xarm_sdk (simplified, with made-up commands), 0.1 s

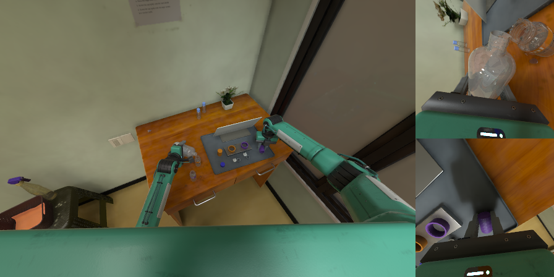R 646 -335 16, -4 1 -100, -14 -99 0, 27. L 626 124 61, 84 -22 -49, -49 4 -87, 60. Base. Head -1 52. Camera 130 -3 776, 62 -1 -79, -2 -100 0
right.set_servo_cartesian([646.2, -335.4, 16.4, -180.0, 2.4, -8.0])
right.set_gripper_position(208)
left.set_servo_cartesian([625.8, 123.6, 61.5, -119.2, -4.6, -102.3])
left.set_gripper_position(462)
base.move(0.0, 0.0, 0.0)
head.move(-1.1, 51.8)

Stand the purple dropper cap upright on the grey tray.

right.set_gripper_position(170)
left.set_servo_cartesian([625.6, 123.7, 62.7, -118.9, -3.7, -102.4])
left.set_gripper_position(423)
